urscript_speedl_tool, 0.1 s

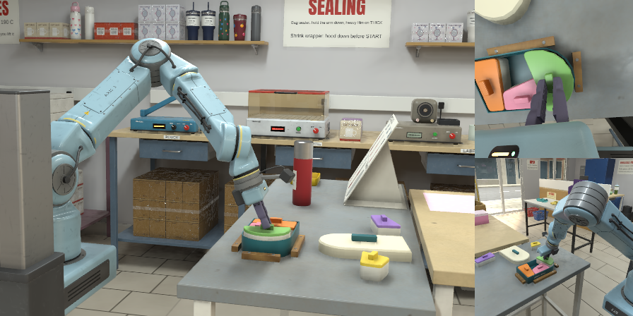R 70 337 1297, 39 92 -7, -18 0 -98, 11. Camera 410, 0 15 99, 100 -2 0

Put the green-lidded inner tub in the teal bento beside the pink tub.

speedl(in_tool([-0.017, 0.005, 0.039, -0.06, 0.00, 0.12]), a=5)
rq_move(255)
